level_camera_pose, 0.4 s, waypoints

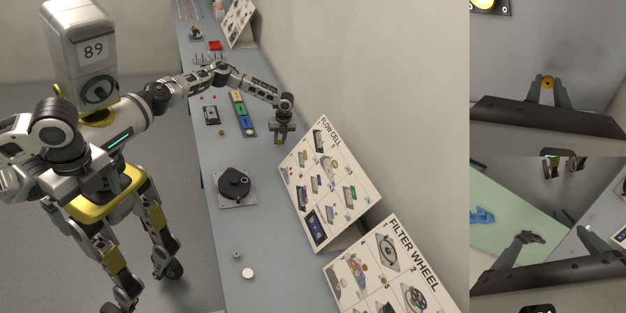R -265 521 402, 0 100 0, 55 0 84, 110. L 227 936 1111, 0 100 0, 100 0 5, 23. Base. Camera 1833, 2 68 73, 100 -3 0
R434630351500600500555500584110 L557734528500600500600500505023 B500500500

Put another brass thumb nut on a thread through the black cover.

L543724517499600500596501528000
